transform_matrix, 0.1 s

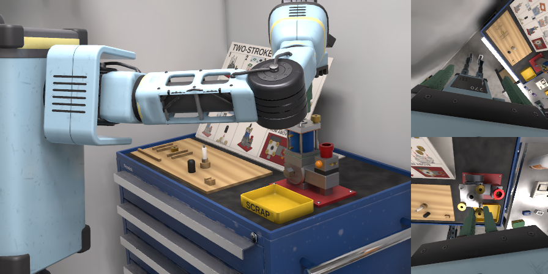R 333 -550 200, 0 1 -100, -33 -94 -1, 18. L 361 -10 478, 0 0 -100, 0 -100 0, 110. Base. Camera -997 -889 558, 88 37 -29, 37 -93 -6
right matrix: 0.945 -0.328 0.005 0.333 -0.328 -0.945 0.005 -0.550 0.003 -0.007 -1.000 0.200; gripper: 0.018
left matrix: 1.000 0.000 0.004 0.361 0.000 -1.000 0.001 -0.010 0.004 -0.001 -1.000 0.478; gripper: 0.110
base: 0.000 0.000 0.000

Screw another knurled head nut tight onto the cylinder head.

right matrix: 0.947 -0.322 0.006 0.334 -0.322 -0.947 0.003 -0.551 0.005 -0.005 -1.000 0.191; gripper: 0.009
left matrix: 1.000 0.000 0.004 0.361 0.000 -1.000 0.002 -0.010 0.004 -0.002 -1.000 0.478
